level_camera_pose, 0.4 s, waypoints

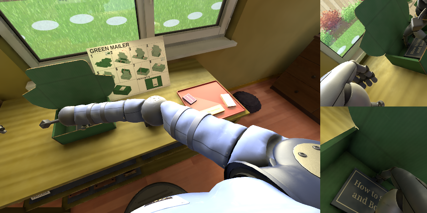R -370 572 350, 0 100 1, -35 -1 94, 88, tips 15 -5 125, 24 98 126, 6 98 125, -10 42 56, -22 41 51. L -600 435 196, 4 98 21, -16 21 -96, 40, tips 15 -19 125, 21 -74 126, 4 -74 126, -13 -75 121, -28 -76 110. Base. Head -20 52. Camera 589, 0 78 62, 100 0 0
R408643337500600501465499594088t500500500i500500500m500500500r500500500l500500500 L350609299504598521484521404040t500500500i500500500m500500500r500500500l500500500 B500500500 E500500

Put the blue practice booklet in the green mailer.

R408643337500600501465499594094t500498500i500504500m500504500r500499500l501500500
